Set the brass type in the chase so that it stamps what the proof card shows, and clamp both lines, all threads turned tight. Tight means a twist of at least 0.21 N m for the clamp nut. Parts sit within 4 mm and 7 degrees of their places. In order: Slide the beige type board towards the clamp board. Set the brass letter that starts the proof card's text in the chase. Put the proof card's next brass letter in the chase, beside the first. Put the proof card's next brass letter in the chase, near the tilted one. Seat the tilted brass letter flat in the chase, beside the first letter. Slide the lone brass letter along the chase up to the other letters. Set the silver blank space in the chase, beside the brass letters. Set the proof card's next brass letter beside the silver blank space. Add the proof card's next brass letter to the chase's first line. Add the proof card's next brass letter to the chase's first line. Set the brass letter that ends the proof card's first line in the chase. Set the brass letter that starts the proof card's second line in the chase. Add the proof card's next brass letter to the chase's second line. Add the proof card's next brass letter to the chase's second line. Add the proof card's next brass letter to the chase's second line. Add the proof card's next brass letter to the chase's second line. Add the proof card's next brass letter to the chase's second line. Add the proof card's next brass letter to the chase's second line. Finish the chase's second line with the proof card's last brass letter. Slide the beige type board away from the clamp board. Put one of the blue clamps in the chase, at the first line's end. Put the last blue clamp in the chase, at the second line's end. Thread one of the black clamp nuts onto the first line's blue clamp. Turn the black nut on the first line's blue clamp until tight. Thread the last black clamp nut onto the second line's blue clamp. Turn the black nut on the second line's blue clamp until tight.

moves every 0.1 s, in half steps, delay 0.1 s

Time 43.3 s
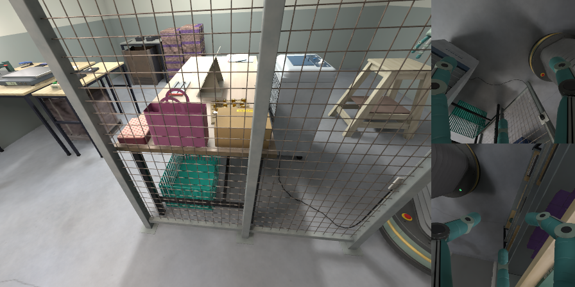C539 R964580360500600500593500462076t500453647i540523646m460523646e947543296 L808576534499600500583500444142t500582647i571459647m429459647e853534484

B475488453
B478490459
B482491466
B486493473
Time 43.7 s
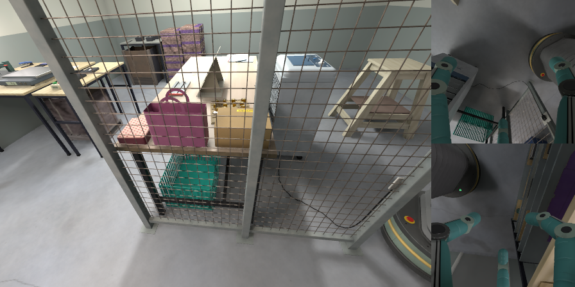C539 R958580334500600500587500451076t500453647i540523646m460523646e934543272 L825576525499600500575500434142t500582647i571459647m429459647e864534470

B490494481
B494497488
B497498494
B498498495
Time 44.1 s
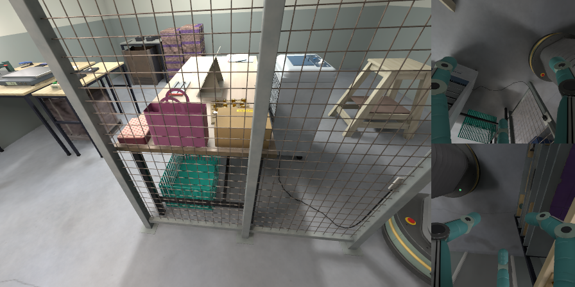C539 R956580325500600500585500448076t500453647i540523646m460523646e930543264 L831576522499600500573500431142t500582647i571459647m429459647e867534465

B496495491
B492492484
B488488477
B485484470
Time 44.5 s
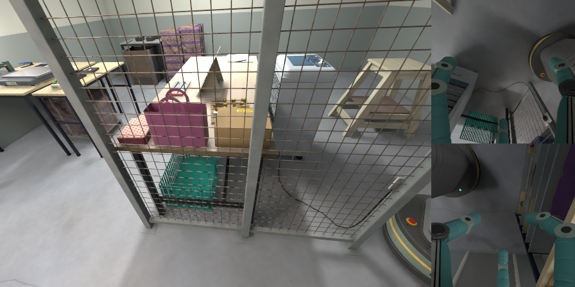C539 R954580316500600499583500444076t500453647i540523646m460523646e925543256 L838576518500600499570500428142t500582647i571459647m429459647e872534459

B482481462
B478478456
B475475450
B472472444
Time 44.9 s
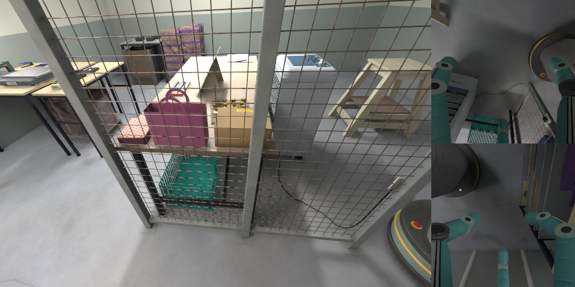C539 R948580288500600499576500435076t500453647i540523646m460523646e911543232 L856576503499600500560500420142t500582647i571459647m429459647e883534440

B469470438
B466468433
B464466429
B462463424
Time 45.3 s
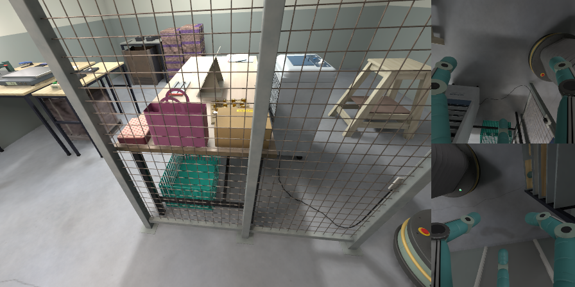C539 R931580248499600500562500422076t500453647i540523646m460523646e884543200 L881576476499600500544500410142t500582647i571459647m429459647e895534410

B460462420
B458460417
B456459415
B455458413
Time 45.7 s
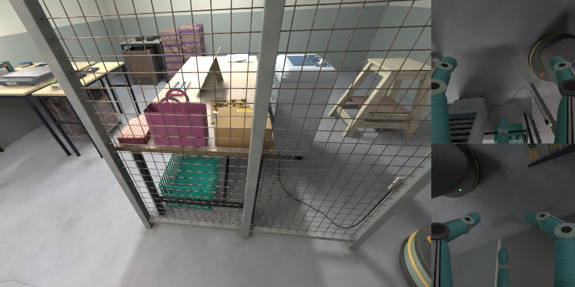C539 R900580204499600500542500409076t500453647i540523646m460523646e843543168 L904576437499600500522500403142t500582647i571459647m429459647e903534369

B455458412
B454458411
B454458410
B454458410
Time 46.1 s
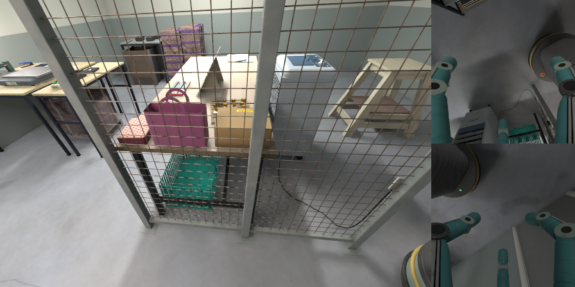C539 R855580165499600500518500402076t500453647i540523646m460523646e791543144 L918576389499600500497500400142t500582647i571459647m429459647e900534325

B455458411
B455458413
B457459415
B458460417
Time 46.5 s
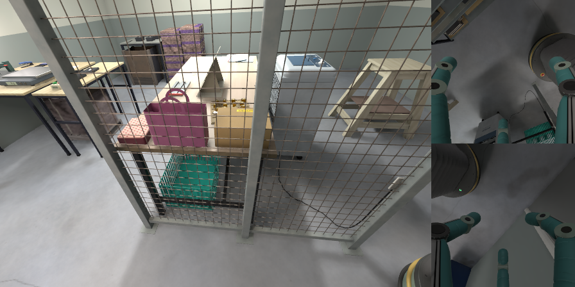C539 R802580139500600500493500400076t500453647i540523646m460523646e736543135 L920576340499600501472500404142t500582647i571459647m429459647e886534283

B460462420
B461463424
B464465429
B466468433
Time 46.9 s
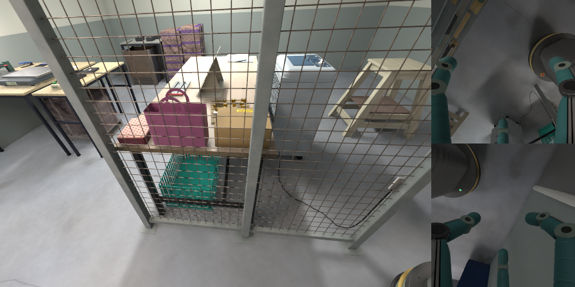C539 R752580128500600500471500404076t500453647i540523646m460523646e687543138 L911576299500600501452500412142t500582647i571459647m429459647e865534250

B469470438
B472472443
B475475450
B478478456
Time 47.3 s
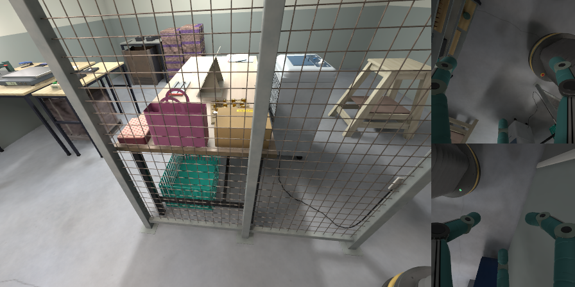C539 R714580127500600500456500410076t500453647i540523646m460523646e651543148 L898576269500600501438500421142t500582647i571459647m429459647e845534228

B481481462
B485485468
B488488476
B492491483
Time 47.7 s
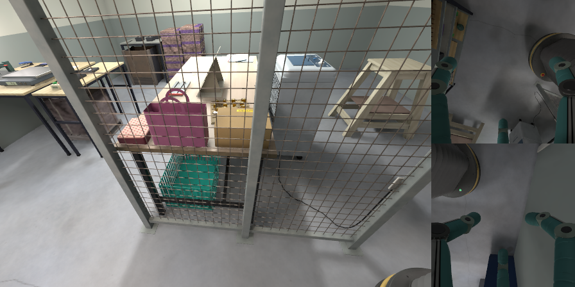C539 R692580129500600500448500415076t500453647i540523646m460523646e632543156 L889576253500600501431500428142t500582647i571459647m429459647e833534218

B495495490
B498497495
B497495496
B494488493
